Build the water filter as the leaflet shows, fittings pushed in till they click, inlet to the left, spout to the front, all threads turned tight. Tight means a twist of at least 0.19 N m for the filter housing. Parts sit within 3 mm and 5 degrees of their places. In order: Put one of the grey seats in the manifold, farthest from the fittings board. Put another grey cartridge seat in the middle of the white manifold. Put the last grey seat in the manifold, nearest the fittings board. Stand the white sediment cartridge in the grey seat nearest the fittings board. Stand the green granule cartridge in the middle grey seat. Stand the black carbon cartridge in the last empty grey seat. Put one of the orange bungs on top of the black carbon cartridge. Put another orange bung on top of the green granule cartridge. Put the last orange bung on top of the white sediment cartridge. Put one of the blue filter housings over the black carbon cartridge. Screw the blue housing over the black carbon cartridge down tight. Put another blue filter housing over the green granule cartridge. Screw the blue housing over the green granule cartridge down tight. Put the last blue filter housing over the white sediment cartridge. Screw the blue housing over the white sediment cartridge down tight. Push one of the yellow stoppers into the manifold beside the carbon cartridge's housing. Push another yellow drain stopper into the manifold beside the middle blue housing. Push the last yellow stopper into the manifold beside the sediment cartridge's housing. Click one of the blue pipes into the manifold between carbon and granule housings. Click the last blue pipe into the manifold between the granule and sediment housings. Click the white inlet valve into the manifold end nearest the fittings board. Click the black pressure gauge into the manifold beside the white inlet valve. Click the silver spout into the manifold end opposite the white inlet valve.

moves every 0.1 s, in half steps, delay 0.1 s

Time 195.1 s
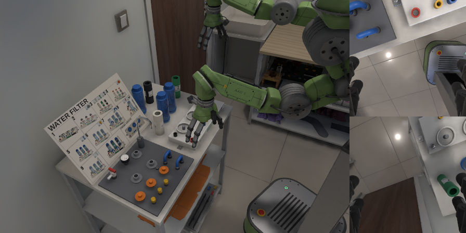C541 R540651558500600500423500437126t518426647i518574647m482574647r482426647e608604524 L520687436500600500577500563126t518574647i518426647m482426647r482574647e594645427

R506498499 L503498500
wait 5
B501502502
B506508508
B512518518
B519529529
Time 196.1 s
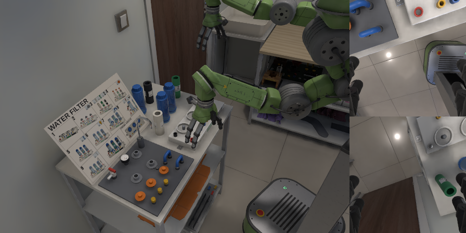C541 R537651556500600500424500435126t518426647i518574647m482574647r482426647e606604523 L519686434499600500576501565126t518574647i518426647m482426647r482574647e593645426

Le497518500 B525539539
B530547546
B533553551
B534554553
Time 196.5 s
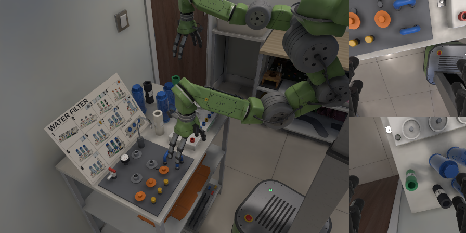C541 R502652538500600500432500427126t518426647i518574647m482574647r482426647e579603515 L499687415500600500568500573126t518574647i518426647m482426647r482574647e576646417

B534554554
B532551551
B529546546
B525538539
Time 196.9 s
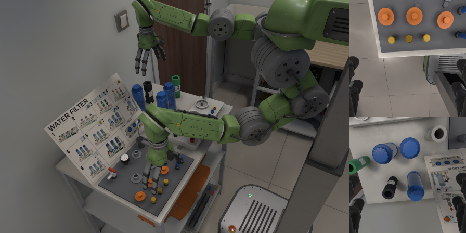C541 R462652509501600500444500417126t518426647i518574647m482574647r482426647e542604498 L478688386500600500556500583126t518574647i518426647m482426647r482574647e554646401

B519530530
B512519518
B505508508
hold
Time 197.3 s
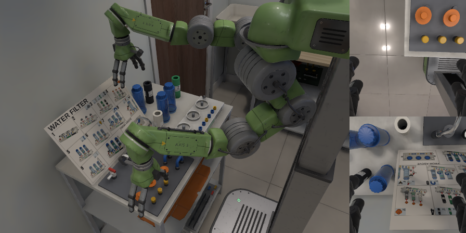C541 R443652491501600500451501413126t518426647i518574647m482574647r482426647e521604485 L469688370501600500549499587126t518574647i518426647m482426647r482574647e543646389

hold
hold
hold
hold
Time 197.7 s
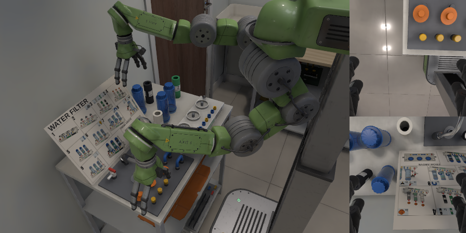C541 R446651493500600500451500413126t518426647i518574647m482574647r482426647e521604485 L471686372500600500549500587126t518574647i518426647m482426647r482574647e543646389

R497500495
Le498514499
hold
hold
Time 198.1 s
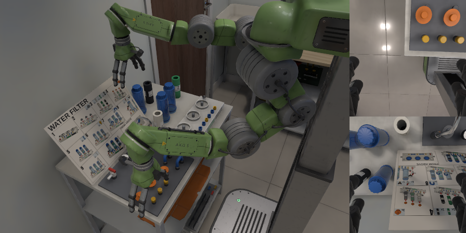C541 R444652491501600500451500413126t518426647i518574647m482574647r482426647e521604485 L470688371500600500549500587126t518574647i518426647m482426647r482574647e542647389

R512488504500502503500t500503500i500497500m500497500r500503500 L506496502500508500500t500497500i500503500m500503500r500497500
R518480509500506503500t500508500i500492500m500492500r500508500 L502496501500518500500t500492500i500509500m500509500r500491500
R537482524502512504500t500512500i500488500m500488500r500512500 L499494504500532500500t500488500i500512500m500512500r500488500
R556486542503518505500t500510500i500489500m500489500r500511500 L500492510500544500500t500490500i500511500m500511500r500489500
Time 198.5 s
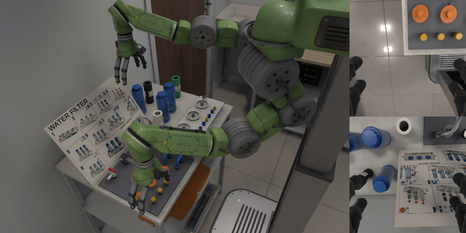C541 R447649493499600500448500415119t518432647i518567647m482567647r482433647e522605485 L470687371500600500557500582119t518568647i518433647m482433647r482567647e542647389

R578496557503522505500t500507500i500489500m500489500r500511500 L502492517500554500500t500492500i500511500m500511500r500489500
R590502567506522505500t500505500i500489500m500489500r500511500 L503492525500558500500t500494500i500511500m500511500r500489500
R593512569506522505500t500505500i500489500m500489500r500511500 L501496531499562502500t500495500i500511500m500511500r500489500
R592516568505520504500t500506500i500489500m500489500r500511500 L500500536499562502500t500494500i500511500m500511500r500489500
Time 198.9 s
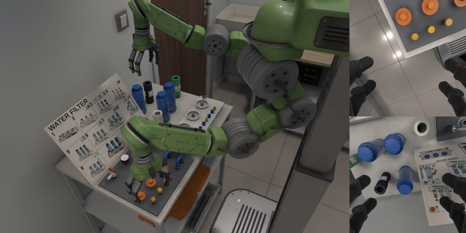C541 R463648505493600505436499423094t518443647i518553647m482553647r482447647e535616489 L470686375500600500585500553093t518557647i518447647m482447647r482553647e542647389

R589518568504520501500t500508500i500489500m500489500r500511500 L496504540500560500500t500493500i500511500m500511500r500489500
R587518567504520501500t500508500i500489500m500489500r500511500 L495508545500560500500t500492500i500511500m500511500r500489500
R587522567506518502500t500509500i500489500m500489500r500511500 L495512547500560500500t500491500i500512500m500512500r500488500
R588522566506516502500t500509500i500495500m500495500r500505500 L497512552500560500500t500491500i500512500m500512500r500488500
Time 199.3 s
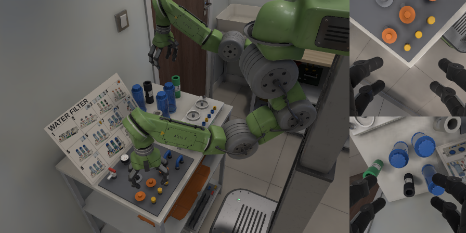C541 R481652520490599509425499434071t518452647i518540647m482540647r482460647e551625493 L469687384500600499599500510071t518548647i518460647m482460647r482540647e542650390

R590522567504516501500t500509500i500496500m500496500r500504500 L495514555500560500500t500491500i500512500m500512500r500488500
R589522568504516501500t500509500 L495516557500560500500t500490500i500513500m500513500r500487500
R589524568504516501500t500507499i500486497m500486497r500514497 L495518557503560500500t500488500i500506500m500506500r500494500
R588524566504514501500t500501500i500499500m500499500r500501500e567506500 L495520557503562500500t500488500i500506500m500506500r500494500
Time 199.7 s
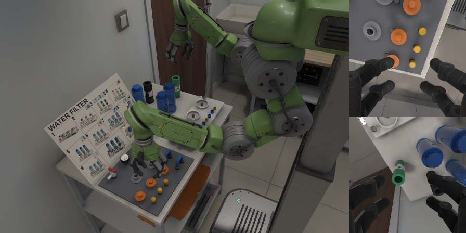C541 R500657534489598514418499442054t518464647i518534647m482534647r482466647e565633495 L468691396500600499594500466044t518535647i518475647m482475647r482525647e541653392

R588524566506512499500t500501500 L494522559500562500500t500491500i500502500m500502500r500498500
R587524564504510501500i500506501m500506501r500494501 L495524557500560500500t500492497i500516495m500516495r500484495
R588526566503506500500 L495526557502560501500t500497500i500501500m500501500r500499500
R590526564 L495526555502560501500t500495499i500505499m500505499r500495499
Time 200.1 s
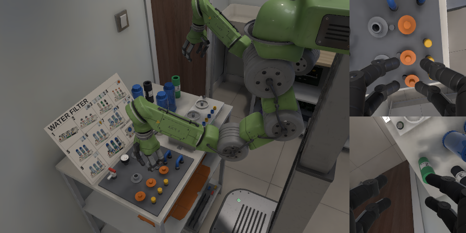C541 R521663549488598517414499449052t518466647i518534647m482534647r482466647e580637495 L466697410500600499565499424021t518522646i518485645m482485645r482515645e538658395

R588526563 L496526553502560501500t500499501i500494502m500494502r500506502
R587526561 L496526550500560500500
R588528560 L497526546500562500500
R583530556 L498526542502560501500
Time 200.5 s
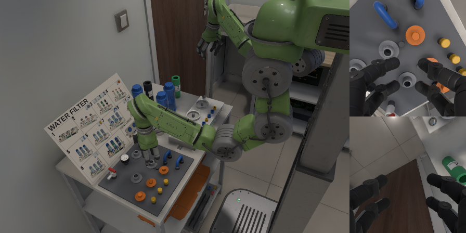C541 R537668561489598517414499449052t518466647i518534647m482534647r482466647e586640496 L465702420500600499531499405024t518521646i518481647m482481647r482519647e536661397

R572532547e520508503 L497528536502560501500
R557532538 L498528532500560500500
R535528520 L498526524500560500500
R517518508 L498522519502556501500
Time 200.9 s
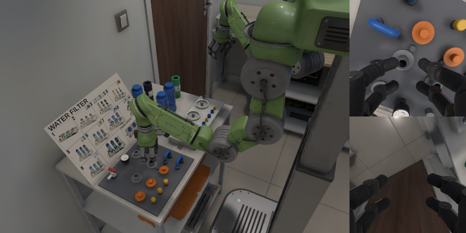C541 R551675570489598517414499449052t518466647i518534647m482534647r482466647e591643497 L464708428500600499486499401025t518521646i518480647m482480647r482520647e533665400

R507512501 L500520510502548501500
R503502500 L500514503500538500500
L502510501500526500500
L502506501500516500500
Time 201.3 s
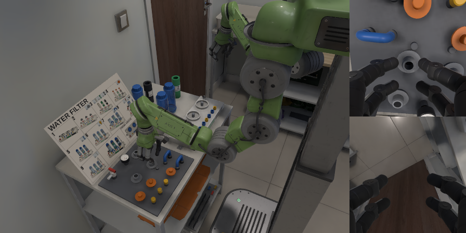C541 R552677571489598518414500449052t518466647i518534647m482534647r482466647e592644496 L464712430500600499455499411025t518521646i518480647m482480647r482520647e533666400

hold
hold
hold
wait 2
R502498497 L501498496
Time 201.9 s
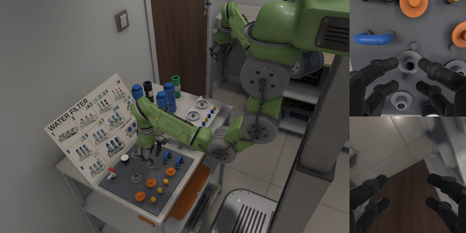C541 R552677571489598518414500449052t518466647i518534647m482534647r482466647e592644496 L464713431499600499451499413025t518521646i518480647m482480647r482520647e533667400

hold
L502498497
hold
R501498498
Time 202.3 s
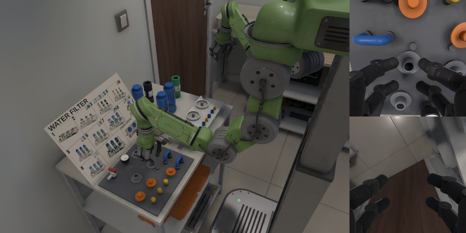C541 R552677571489598518414500449052t518466647i518534647m482534647r482466647e592644496 L464713430499600499451499413025t518521646i518480647m482480647r482520647e533667400

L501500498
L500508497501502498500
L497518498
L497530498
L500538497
